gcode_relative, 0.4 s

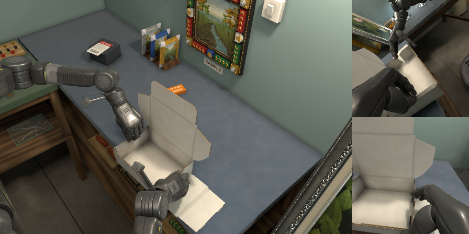R 463 -109 70, 9 57 -82, 99 -11 4, 96, tips 15 -12 123, 21 105 124, 4 106 125, -13 107 121, -28 104 102. L 473 109 91, 1 1 -100, -7 100 0, 0, tips 15 -40 123, 21 -51 125, 4 -50 124, -13 -51 122, -27 -53 110. Base. Camera 131 -577 928, 45 55 -70, 78 -63 0

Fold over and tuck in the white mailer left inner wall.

T1 G91 G1 X-1.4 Y-4.7 Z17.3
T1 M100 (index) -0.7 1.0 -0.3
T2 G91 G1 X0.0 Y0.4 Z3.0
T2 M100 (thumb) 0.5 -5.9 -2.7
T2 M100 (index) -0.3 2.7 -1.1
